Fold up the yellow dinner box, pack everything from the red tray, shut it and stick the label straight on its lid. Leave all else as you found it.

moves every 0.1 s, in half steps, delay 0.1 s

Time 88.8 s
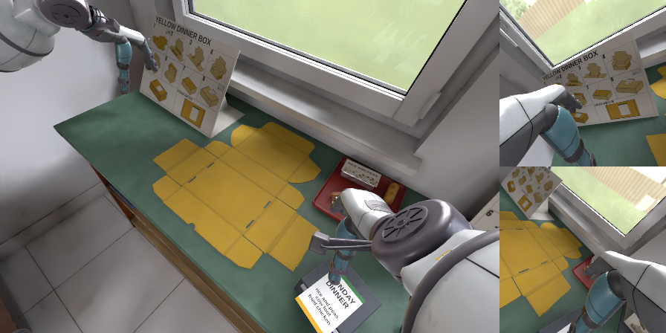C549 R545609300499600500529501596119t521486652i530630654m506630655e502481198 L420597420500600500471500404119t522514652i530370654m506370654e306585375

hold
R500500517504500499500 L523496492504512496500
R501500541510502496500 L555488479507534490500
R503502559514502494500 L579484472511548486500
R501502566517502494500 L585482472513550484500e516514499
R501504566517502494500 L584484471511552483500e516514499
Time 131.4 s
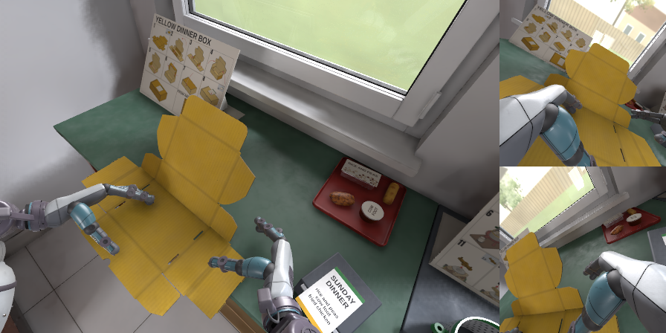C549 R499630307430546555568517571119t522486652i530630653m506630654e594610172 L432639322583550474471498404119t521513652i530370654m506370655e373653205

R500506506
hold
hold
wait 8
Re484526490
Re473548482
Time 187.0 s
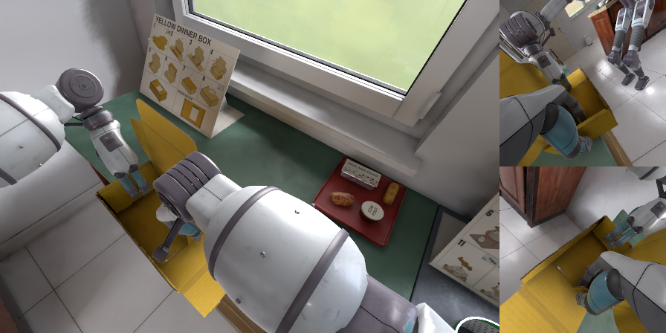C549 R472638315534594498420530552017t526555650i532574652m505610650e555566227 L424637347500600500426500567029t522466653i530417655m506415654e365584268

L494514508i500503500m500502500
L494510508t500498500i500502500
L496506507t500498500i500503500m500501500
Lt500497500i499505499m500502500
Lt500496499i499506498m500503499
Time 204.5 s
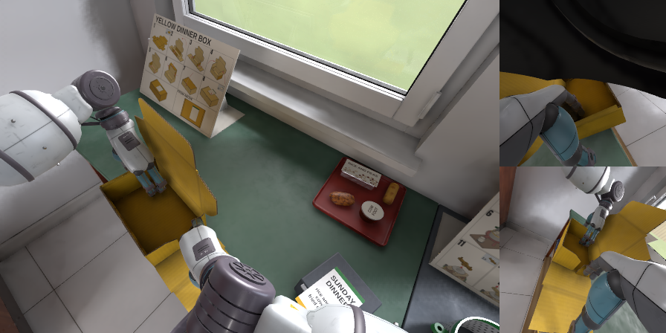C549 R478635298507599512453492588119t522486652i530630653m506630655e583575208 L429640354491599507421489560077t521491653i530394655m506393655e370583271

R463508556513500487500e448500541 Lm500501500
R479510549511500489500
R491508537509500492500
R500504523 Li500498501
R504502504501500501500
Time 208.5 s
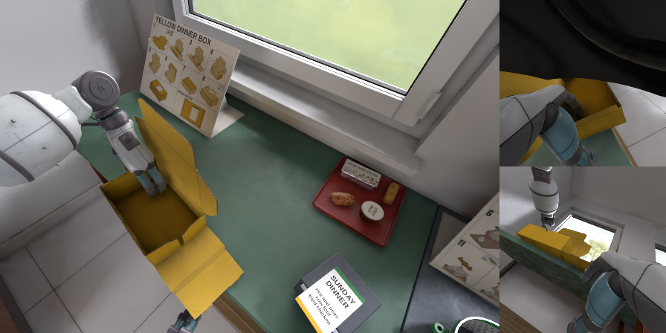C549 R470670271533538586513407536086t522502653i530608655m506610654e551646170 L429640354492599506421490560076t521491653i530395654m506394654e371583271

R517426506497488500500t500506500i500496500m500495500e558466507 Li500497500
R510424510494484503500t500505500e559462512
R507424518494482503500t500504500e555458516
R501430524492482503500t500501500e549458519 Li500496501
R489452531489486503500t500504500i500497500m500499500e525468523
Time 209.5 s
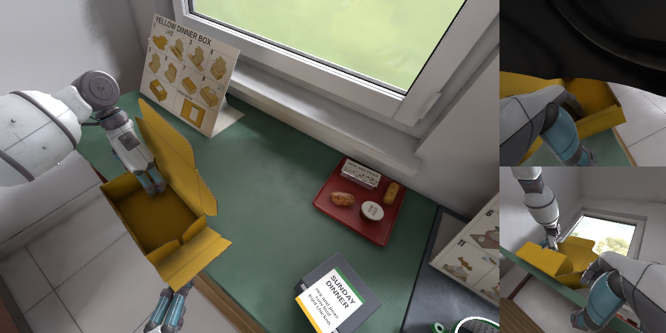C549 R467646282514551585508414550064t522517653i529600655m506602655e565632179 L429640354492599506421490560076t521491653i530394655m506393654e371583271

R480472540470488504500i501503500e508468537
R483464537463484503500i501503500e518456541
R486460537460484503500e518446547
R486466534463484503500e514446545
R490476524475488503500 Lm500500501
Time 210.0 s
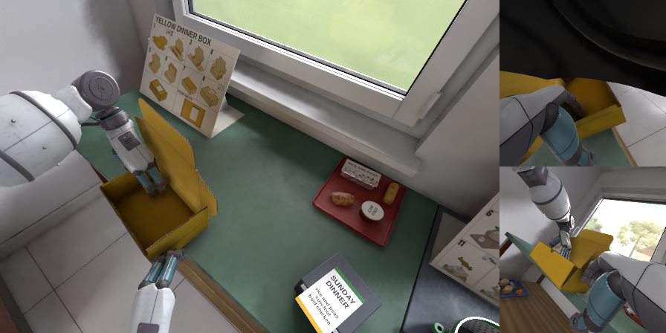C549 R461638291502575566502434575070t522513653i530603655m506604655e567621192 L429640354492599506421490560076t521491653i530394654m506393654e371583271

R494490514487494501500 Li500495501
R497500506494498500500
Ri501504500
Ri501505500 Li501493500
hold
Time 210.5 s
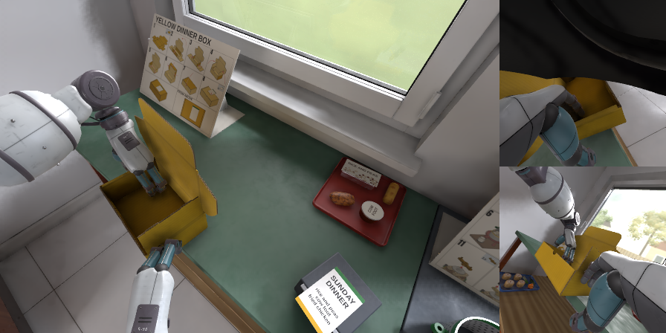C549 R461636291500579561500439579069t522513653i529601655m506604655e568618194 L429640354492599506421490560076t521491653i530395655m506394655e371583271

R500500506t500502500i501501500m500499500
R507478510492492500500t500505500i501496500m500495500 Li500493499
R515452518484484499500i501496500e538440521
R521436527479480499500t500505500i501497500m500495500e548414534 Lm500500499
R520436537475476497500t500502500i500499500m500499500e545400540
R513444547470472496500t500508499i500496499m500497499e537392543 Lm500501500
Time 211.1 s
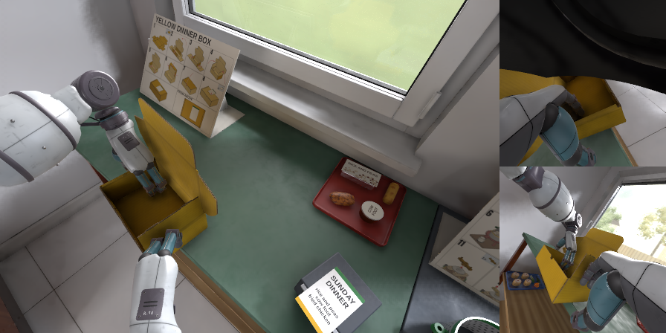C549 R463628294496584554493446584059t522518653i530595654m506599655e574608198 L429640354492599507421490560077t521491653i530394654m506393654e370583271

R504452555466468494500t500514498i500494499m500495499
R494474559465464493500t499500500i500505501m500498500
R486492562466462491500i501510502
R480512556466460489500t500492501i501514502
R477526548466458486500i501512501 Lm500500501
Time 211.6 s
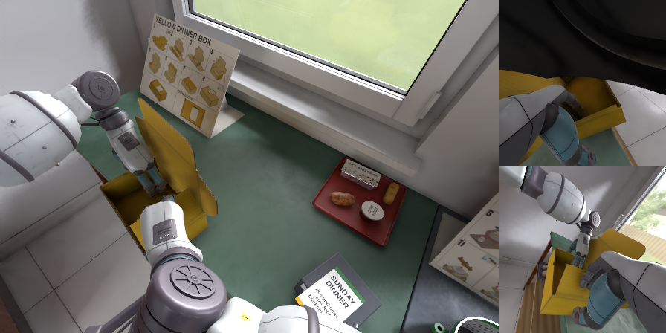C549 R462618306491597523461475589052t521522653i530592654m506596654e576576213 L429640354491599507421489560076t521491653i530394654m506394654e371583271

R479536535468460484500i500509500e452430551 Li501493501
R484542527472462483500i500505500
R491530517482474490500
R496518507492490497500i500496500
Ri500494500m500502501
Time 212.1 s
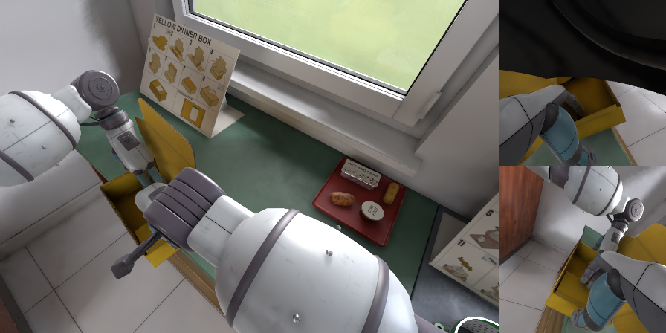C549 R458625312500600500434500575059t521520653i530602655m506595654e565566222 L428640354492599506421490560077t521491653i530394655m506393655e371583271

hold
R501504504 Lm499500500
R501508504499498499500t500503500i500498500m500497500
R503516506499492499500t500505500i500495500m500495500
R504524507500492500500i500495500 Li500493499
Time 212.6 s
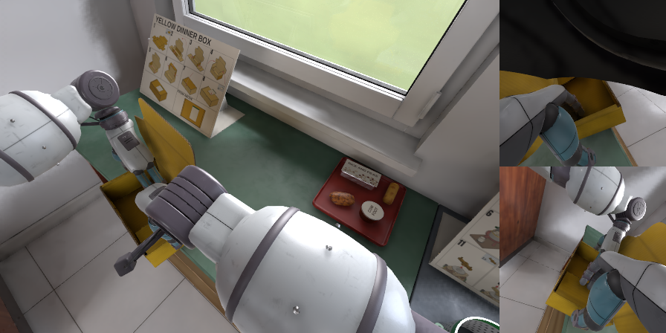C549 R458626312500600500434500575054t522521653i530596655m506595655e565567222 L429640354492599506421490560076t521491653i530394655m505394655e371583271

R506528509t500504500i500495500m500495500
R506530509499498501500t500504500i500494500m500495500 Lm500500499
R506530509i500495500m500495500
R506528506499500499500t500504500i500494500m500501500
R506524503t500499500i500494500 Lm501500500
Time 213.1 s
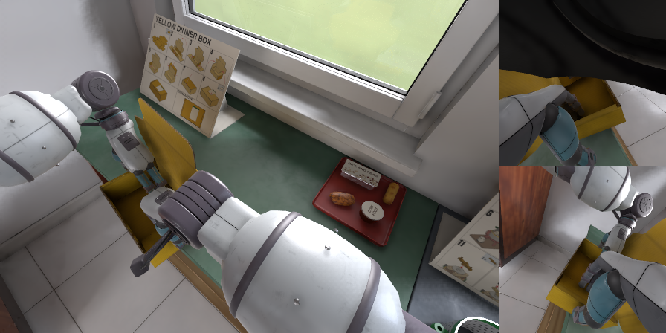C549 R459631313499600500431499572042t522526653i530588655m506588654e565570222 L429640354492599506421489560077t521491653i530394654m505394654e370583271

R504522499t499500500i500499500m499500500
R506520497t500505499i500497499m500497500 Li501494501m500500501
R506520497t500506499e507500496
R507516499t500506499i500497499m500497500
R507512499i500497500
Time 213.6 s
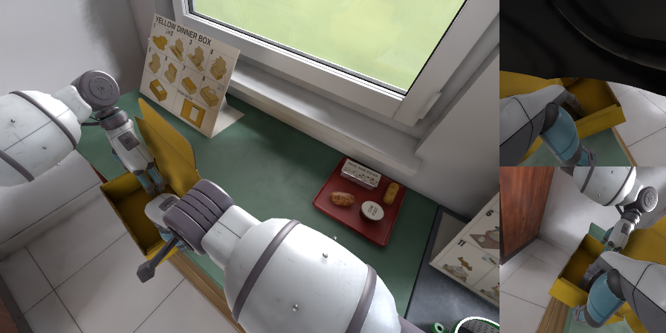C549 R460636312500600500431500572034t522531653i530583654m506587654e566571221 L429640354492599506421490560076t521491653i530394655m506394655e371583271

R506510497t500502500m500498500
R506508497t500502500i500497500
R507506499t500502500i500497500m500498500 Lm500499500
R507504499t500503500i500496500m500498500
R507502501t500504500i500495499m500497500
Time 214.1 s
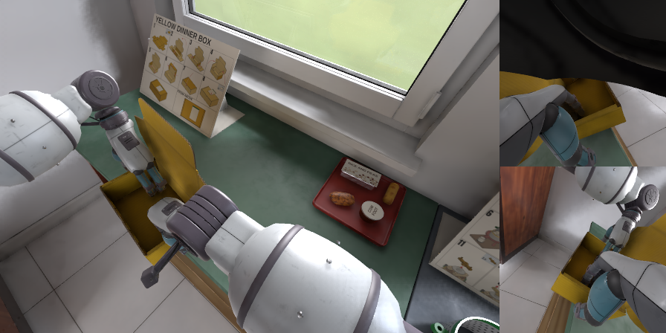C549 R462637311500600500431500572028t522534652i530582655m506584654e567572220 L429640354492599506421490560077t521491653i530394655m506394655e371583271

R507502501t500505499i499493498m500497499
R507500501t500505499i499491498m500496499
Rt500505499m500496499 Li500496500
Rt500504499i500491498m500496499
R500500503t501506499i500491498m500496499 Li500499500
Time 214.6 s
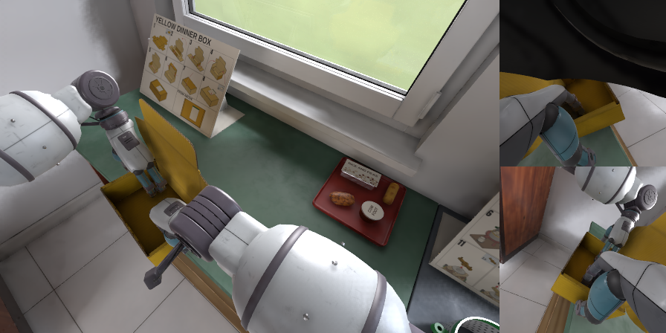C549 R463636310500600500431500572021t522539652i530580655m506581654e568572219 L429640354492599506421490560078t521491653i530390655m506393655e371583271

Rt501507498i500490497m500495499
Rt501508498i500490497 Li499500500
Rt501510498i500489497m500495499 Li499501500
Rt501510497i500488497
Rt501511497m500494498 Li499502500
R500496503t501512496i499487496
R500494503t501513496 Li499503501
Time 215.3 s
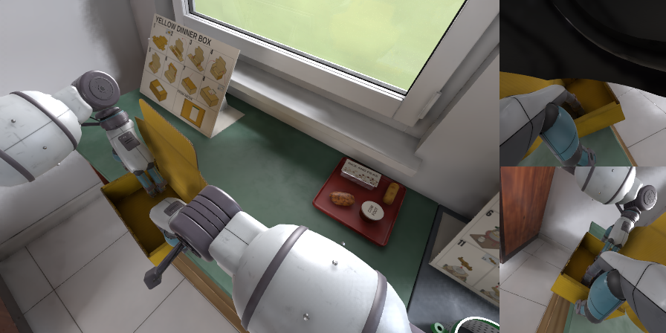C549 R463636310500600500431500572019t522540652i530579655m506580654e568572219 L429640354492599506421490560078t521491653i530391654m506394654e371584271

Rt501515496i499485496m501493498
Li499504501m501499500
Rt502517495i500484495m500492497
Li499504500
Rt502520493i500483494m500491497 Li499505500
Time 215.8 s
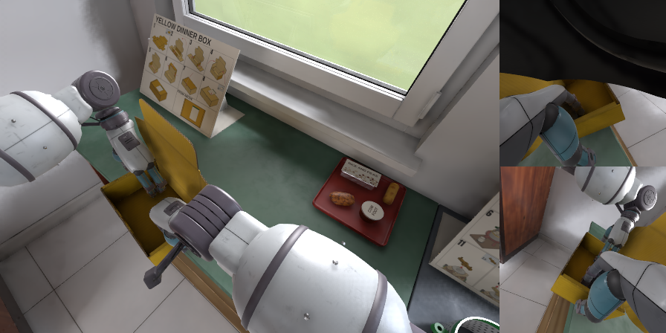C549 R463636310500600500431500572018t522540652i529578655m506579654e568572219 L429640354492600506421490561078t521491653i530392655m506394654e371583271

Lm499500500
Rt502521493i500485495 Li499505501
R499498504t502521492i500486495
Rt502521493i499486496m500496499
Rt502521492i499488496m500496499
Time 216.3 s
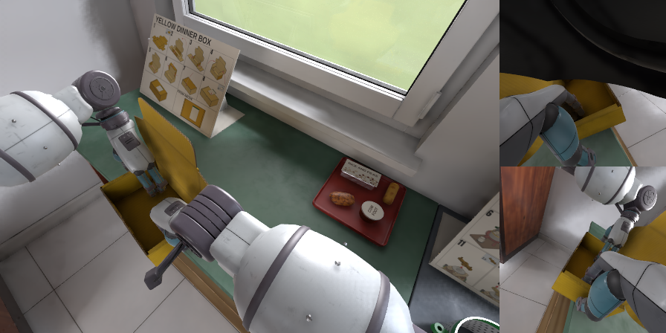C549 R463636310500600500431500573005t522546651i530570653m506572652e568571219 L429640354492599506421490561076t521491653i529394655m506394654e371583271

Rt502522491i499486495m500495498 Li500503501
R497494506t503524491i500485495m501493498
R497492506t503525490i500484494
R497492506t503527489i500483493m500493497
Rt503528489i499482493m500492497 L496526504
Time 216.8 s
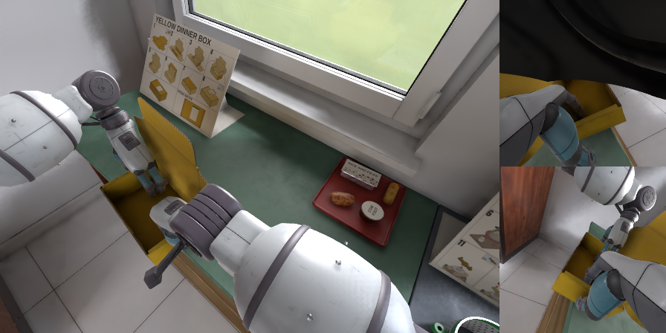C549 R463635310500600500431500573004t522546652i530569654m506571653e568571219 L429640354492600506421490560076t521491653i530394655m506394654e371583271

Rt503529488
hold
Rt504530487i500481492m501491496 Li500502500
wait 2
R500506506
R501512507
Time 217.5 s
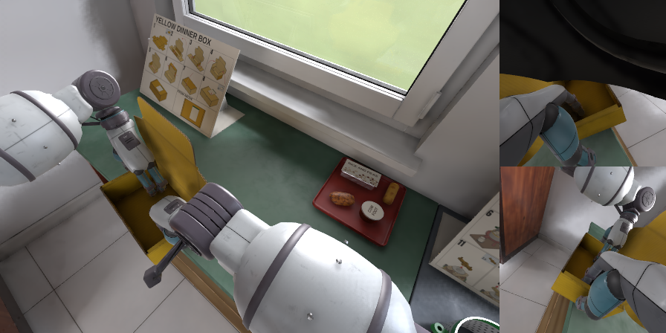C549 R463635310500600500431500572004t522546652i531569654m507570653e568571219 L429640354492600506421490560076t521491653i530394655m506394654e371583271

R503516508
R504516510
R506520509
R507526510 Li501501500
R508532511 Li501500500
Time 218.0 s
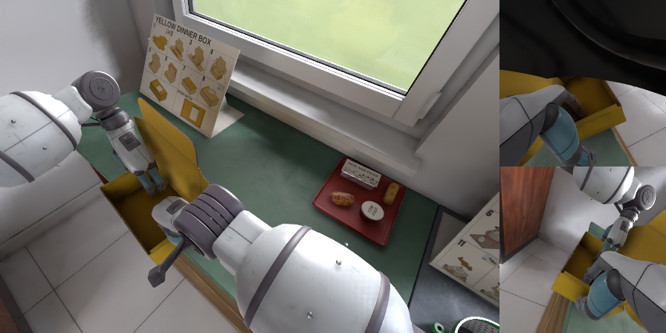C549 R464636311499600500431499572003t523545652i531568654m507570653e568573219 L429640354492599507421489560076t521491653i529395654m506394654e371584271

R508538511t503529487i498480491
R510538510
Li502499501
R511536511
Li502499501m501500501
R511536511500502497500 Li502498501
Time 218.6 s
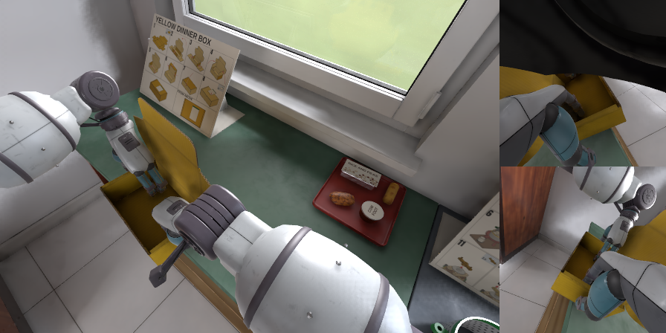C549 R464637311499600500431499572003t523545652i528568654m507569653e568573219 L429640354491599507420489560076t521491653i529395655m505393654e370584271

R510534510509502486500e497492503
R508530509518502476500e496482507 Li502498500
R507528510524502470500e496480507 Li503497500m500500499
R508526509527502470500
R508522509527500470500 Lm499500500
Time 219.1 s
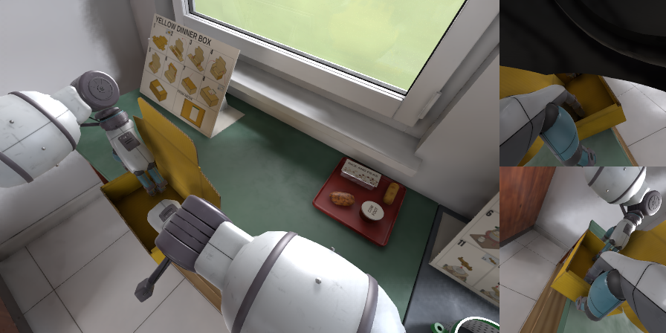C549 R464637311512599512431500572003t523545652i528568654m507570653e567569221 L429640354492599507420489560076t521491653i529395655m506394655e371584271

R507518507526500469500
R507516507527502468500 Li502496500
R504512504528502469500
R503510503528500469500
R504508504528500469500e474496514 Li502496501m501500500
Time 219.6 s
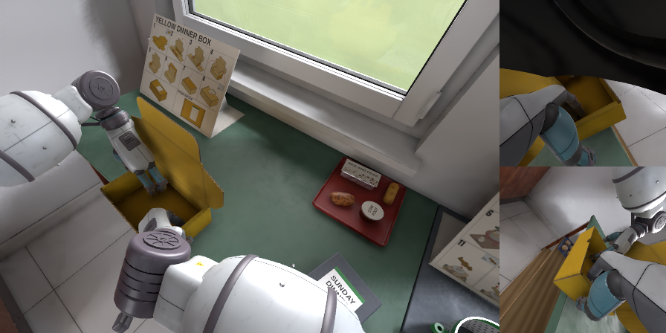C549 R465637313537586536431500572004t522545652i528568654m507570654e563568223 L429640355492599507420489560076t521491653i530395654m505394654e371584271

R503504503528502469500e470494515
R500502503526502472500
R500500503517502480500
hold
Lm499500500
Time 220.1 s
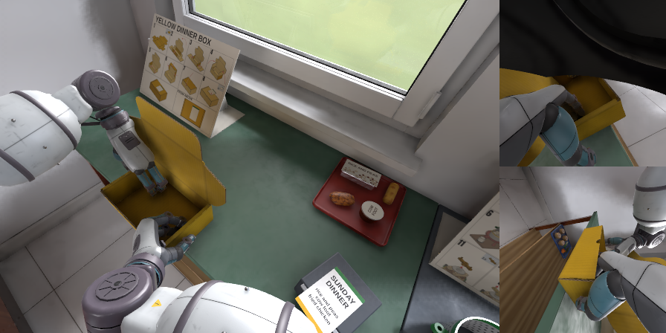C549 R466637313552569550431500572004t522545652i528568653m507570654e558568226 L429640355492599506420490560077t521491653i530394655m506394654e371583271

hold
hold
R500504503
R500508503
R500512503 Li501496500
R500514503
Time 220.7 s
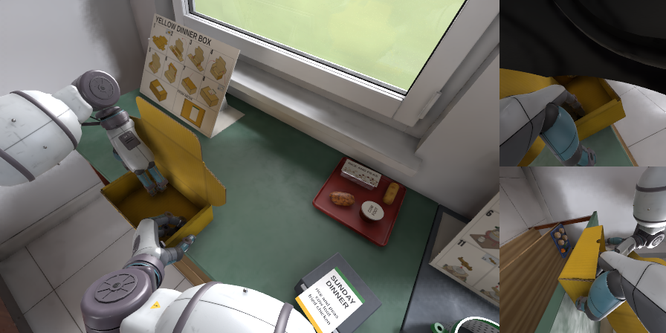C549 R466637313552569551431499572004t522545652i528568653m507570654e558568226 L429640355492599506420490560076t521491653i530394655m505394654e371583271

R500516503
hold
hold
R500518503
R500524503
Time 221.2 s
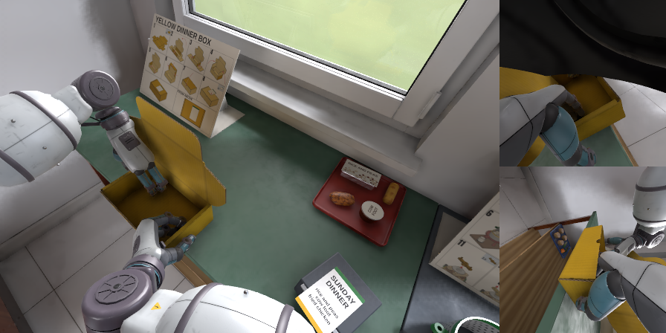C549 R466638313552569551431499573004t522545652i528567653m507570654e558569226 L429640355492599507420489560076t521491653i529394655m505394654e371583271

R500528503
R501530504
R501530504 Li503495500
hold
hold
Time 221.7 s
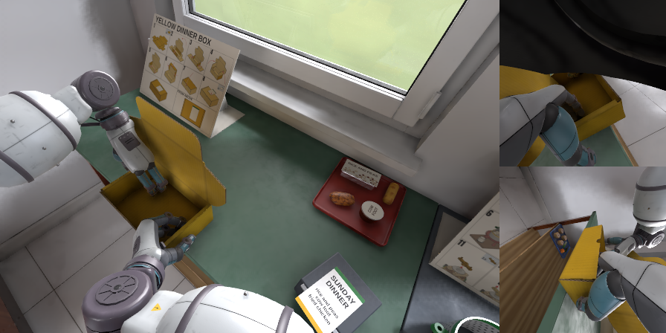C549 R466638313552569551431498573004t521545652i528567653m507570654e558570225 L429640354491599507420489560076t521491653i529394655m505394654e371583271

R503534503
R503538503
R503542503e490506504
R501546504e487510504
hold
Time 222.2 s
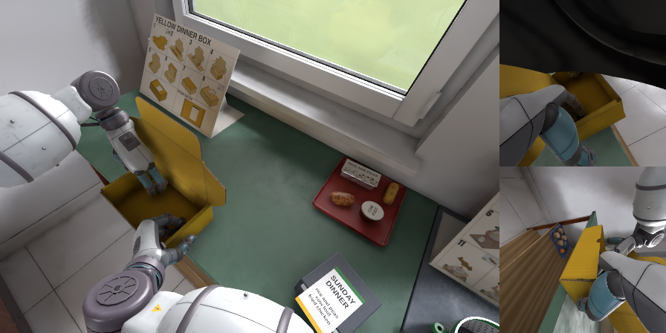C549 R466638313551569551432498573004t520545651i527567653m507570654e558570225 L429640354491599507420489559076t521491653i530394654m505394654e371583271

hold
Li502495501
hold
R503540503 L496518504
R503530503499498493500 L497480503
R500518503500498494500 L496434501501500501500
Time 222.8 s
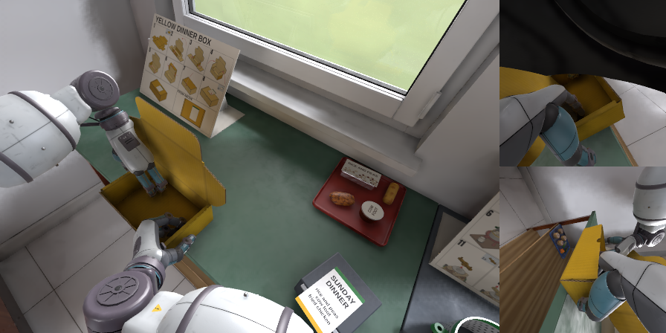C549 R466639313551570550432497573004t518545651i527567653m507570653e558570225 L429639354490599507421488560078t521491653i532390655m505394654e370583271

R500506503500500497500 L497396503501494499500i499501499
R503498503501500499500 L496394501499486496500i498504499
R521498507e513490496 L494416508499468496500
R542498511e528484489 L491442517497452494500i499502500
R555500516e537486483 L493462521497444494500
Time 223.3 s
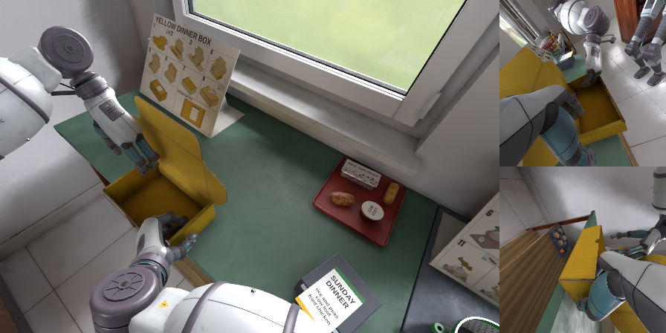C549 R470638315551570551431497573004t520545652i528567653m507570653e562568224 L427616356492600505409490541077t521491653i530393654m505394654e363576270

R558502516 L491470523499444493500
R557502517t505530488 L491474523500444492500e455492480
R557502517 L489476523500442492500
R557502517500498500500 L490476521500442492500
R558502516e534488480 L491478520500442492500
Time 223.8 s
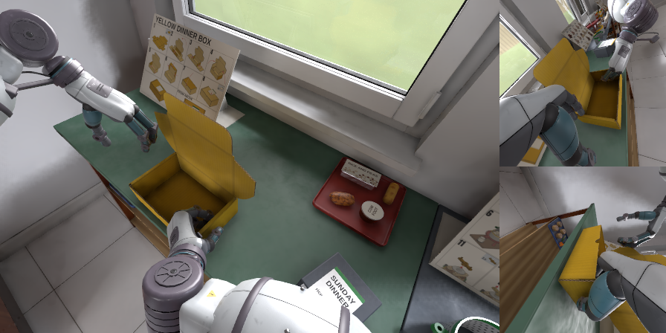C549 R484638319550570551431497572004t519545652i528568654m507570654e571566219 L425608361496600501401496491077t521491653i530394655m505394654e353575265

R559502517 L490476521499442493500
R557502517 L491478520500446494500
R557502517 L494488514501466496500
R557502517 L499498504
R558502519e526488483 L500502500501498499500
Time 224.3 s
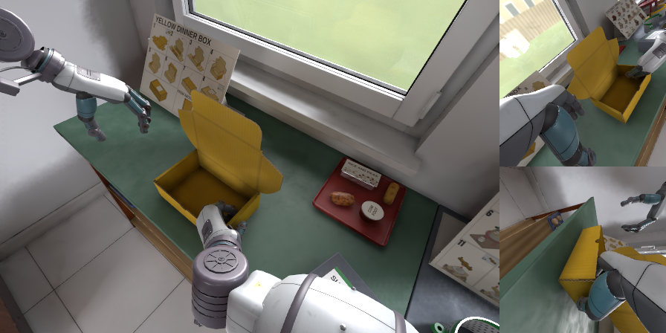C549 R500638323550570551431497572004t519545652i528568654m507570654e579564213 L424603365500600499410500456077t521491653i530394655m505394654e346574262

R557502517
R559502517
R554502514
R535502510
hold
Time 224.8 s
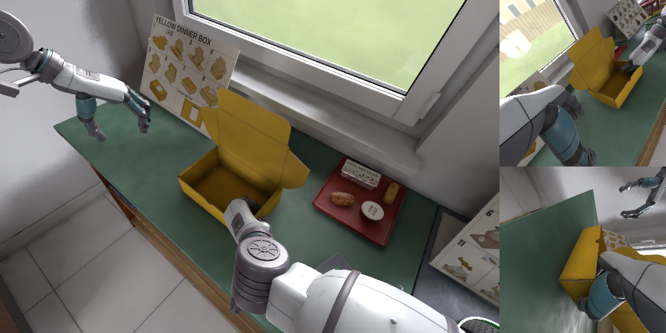C549 R512638327550570551431497572004t519545652i528568654m507570654e584562210 L424603365500600500410500456077t521491653i530394655m505394654e346574261

R499502501500498497500
L499502501
R500502500
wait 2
L501500499
L500498497
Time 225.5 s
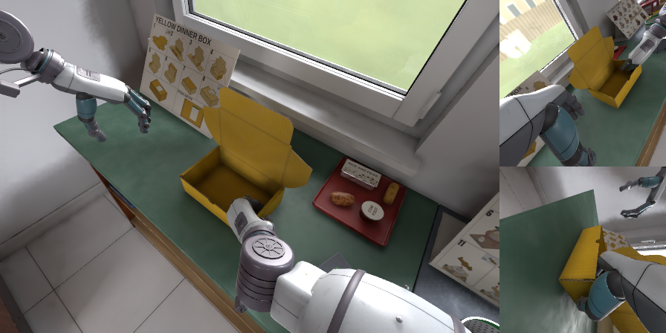C549 R513638327550570551430497572004t519545652i528568654m507570654e585562209 L424604365500600500410500456077t521491653i530394655m505394654e346574261

L500498497
hold
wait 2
Rt502518494i501488496m500494498
Rt500503499i500498499m500499499
Rt500499500i500501500m500501500
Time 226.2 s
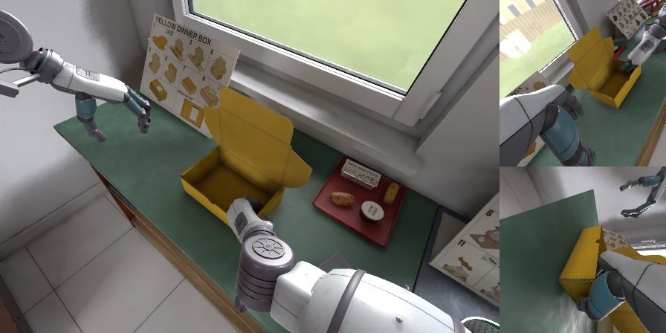C549 R513638327550570551430497572005t519544652i528568654m507571654e585562209 L424603365500600500410500456077t521491653i530394655m505394654e346574261

hold
Ri500501500m500501500
Rt500499500m500501500
Rt500496500i499504500m500504500
Rt501491500i500511500m500509500
Rt502489501i501517500m499511501
Rt502489501i502520499m499512500
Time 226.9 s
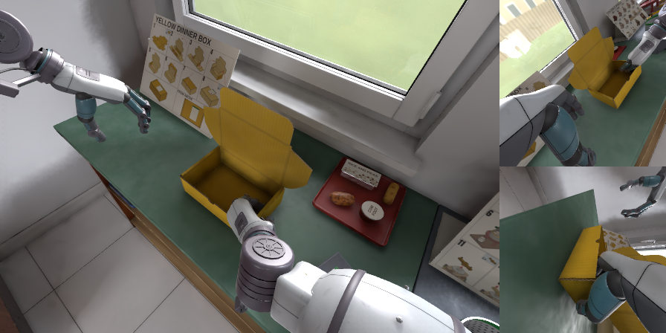C549 R513638327550570551430497572021t520537652i527577654m507579654e585562209 L424603365500600500410500456077t521491653i530394655m505394654e346574261

Rt501489501i503520499m499511500
Rt501489500i503518498m500511500
Rt500488500i503517499m500511500
Rt500488500i502515499m500511500
Rt500488500i501514499m500511500
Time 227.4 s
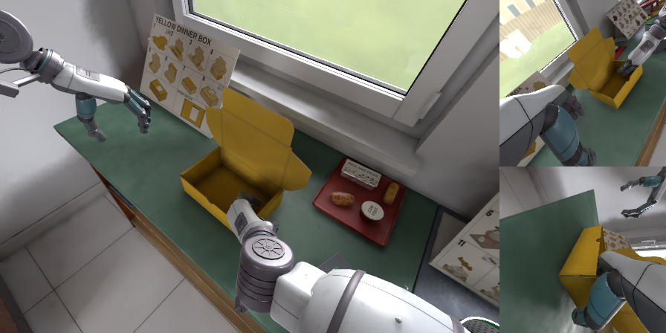C549 R513638327550570551430498572058t521521653i531605652m506595654e585562209 L424603365500600500410500456077t521491653i530394655m505394654e346574261

Rt500489500i500512500m500511500
Rt500489500i499511500m500511500
Rt500489500i499510500m500511500
Rt500489500i499509500m500511500
Rt500489500i499508500m500511500
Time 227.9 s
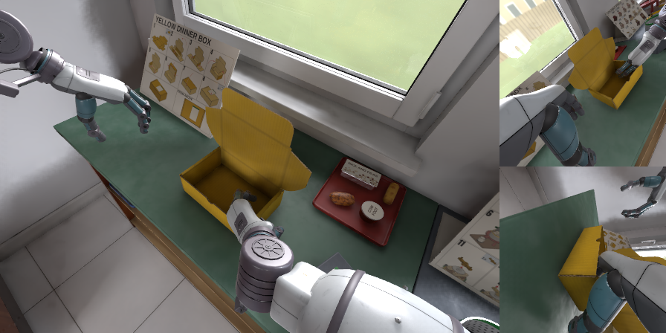C549 R513638327550569551430498572095t521503653i531625652m506613654e585562209 L424603365500600500410500456077t521491653i530394655m505394654e346574261

Rt500489499m500511500
Rt501490499i499504499m500510500
Ri499503498
Ri499500499
Ri499497501
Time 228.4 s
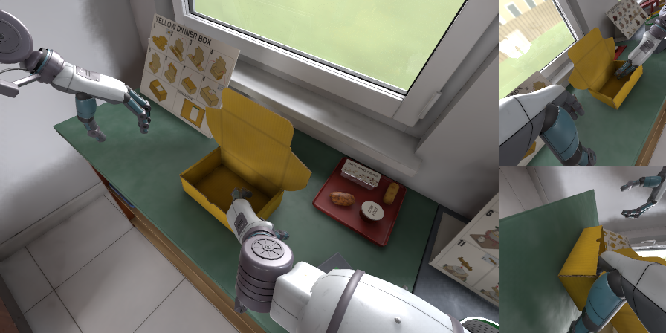C549 R513638327550569551430498572119t522487652i530635651m506629654e585562209 L424603365500600500410500456077t521491653i530394655m505394654e346574261

Ri500491504
Rt499501500i500488504
hold
Ri500494501
Ri500497501
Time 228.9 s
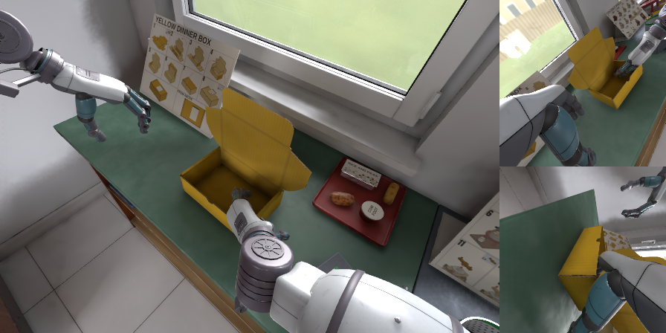C549 R513638327550569551430498572119t521487652i529622655m506630654e585562209 L424603365500600500410500456077t521491653i530394655m505394654e346574261

Ri500497501
Ri500497501
hold
Ri501498500
Ri501499500
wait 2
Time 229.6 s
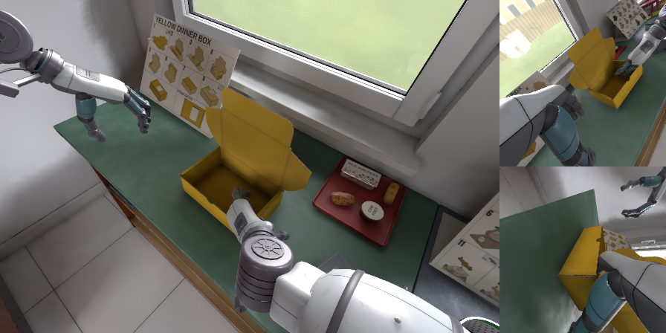C549 R513638327550569551430498572116t521487652i530616656m506630654e585562209 L424603365500600500410500456077t521491653i530394655m505394654e346574261

hold
hold
Ri500499500
hold
hold
hold
Ri499499500
Ri499499501
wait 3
Ri500501499
Ri500503499
R500490500
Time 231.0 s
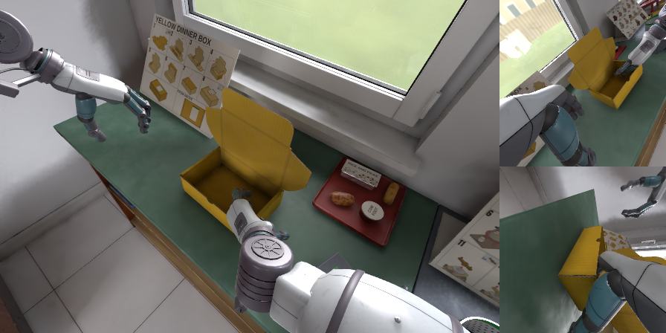C549 R513638327550569551430498572115t521487652i529616657m506630654e585562209 L424603365500600500410500456077t521491653i530394655m505394654e346574261

R500462500i501500500e504468501
R501426501500502503500i501506499e508444500
R506396500499502504500i501510498e514428494
R523392492493508510500i500510498e521426485
R557414480484520527500e540440463
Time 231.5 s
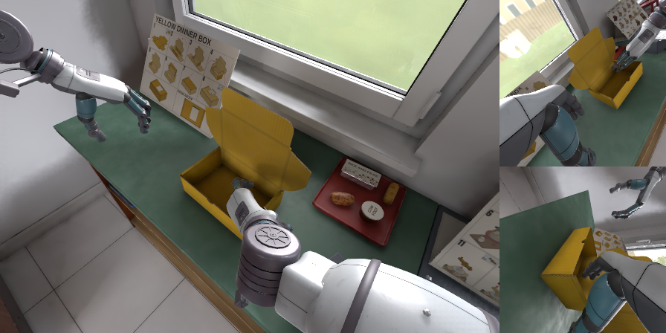C549 R513625327550570551431497572119t521487652i530624655m506630654e587553209 L424603365500600500410500456077t521491653i530394655m505394654e346574261

R585442472476532541500i500502499e554458446
R603462468472536548500e557476441
R605470466472536548500e555482437
R603470465472536548500e553486434
R601470465472536548500e545494441
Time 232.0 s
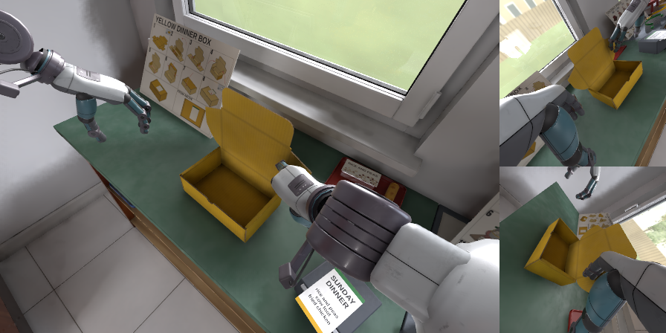C549 R535609318529593522456493589119t521487652i530625655m506630654e602541192 L424603365500600500410500456077t521491653i530394655m505394654e346574261

R599474466473536547500e543504441
R584482473477530540500e531508455
R552486485486518525500e519498470
R521498493493508510500e506502492
Re500502500
